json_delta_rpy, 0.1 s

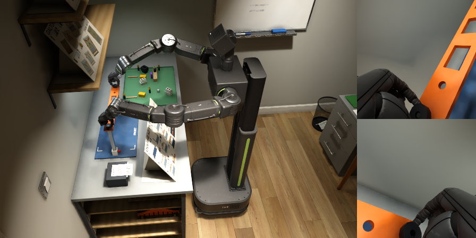R 714 -201 256, -1 0 -100, 92 -39 -1, 13, tips 12 21 104, 13 56 105, 6 36 56, -8 34 51, -17 33 46. L 723 158 255, -2 1 -100, -89 45 2, 12, tips 14 -22 104, 13 -57 105, 6 -36 56, -8 -33 50, -18 -33 45. Base. Camera 412 1325 1386, -5 -72 -69, -100 8 -2

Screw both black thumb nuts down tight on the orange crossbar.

{"right": {"position": {"x": 0.1, "y": -0.3, "z": 0.3}, "rotation": {"roll": -0.2, "pitch": -0.3, "yaw": -5.1}, "grip": 0.00, "thumb": {"thumb_x": -0.5, "thumb_y": -1.1, "thumb_z": 1.0}, "index": {"index_x": -0.2, "index_y": 1.2, "index_z": 1.1}}, "left": {"position": {"x": 0.5, "y": -0.4, "z": 0.1}, "rotation": {"roll": 0.3, "pitch": 0.1, "yaw": -4.6}, "grip": 0.00, "index": {"index_x": -0.3, "index_y": -1.1, "index_z": 0.1}, "ring": {"ring_x": 0.1, "ring_y": -0.9, "ring_z": -1.2}, "little": {"little_x": -0.2, "little_y": -0.3, "little_z": -1.2}}}
